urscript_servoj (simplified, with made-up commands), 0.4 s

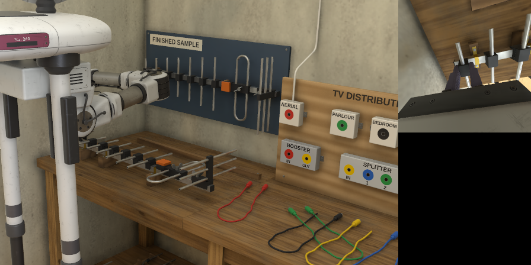R joints -1 97 -90 105 -83 88 -77, 530 396 93, 0 0 -100, 5 -100 0, 21. Torso joints 648. Base. Camera -581 -1287 665, 70 66 -27, 69 -72 3
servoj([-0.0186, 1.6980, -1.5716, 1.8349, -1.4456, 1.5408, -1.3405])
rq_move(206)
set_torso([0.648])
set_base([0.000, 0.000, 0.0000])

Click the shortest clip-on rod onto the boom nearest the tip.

servoj([-0.0222, 1.6737, -1.6040, 1.8380, -1.4772, 1.5158, -1.3362])
rq_move(255)
set_base([0.000, 0.000, 0.0001])
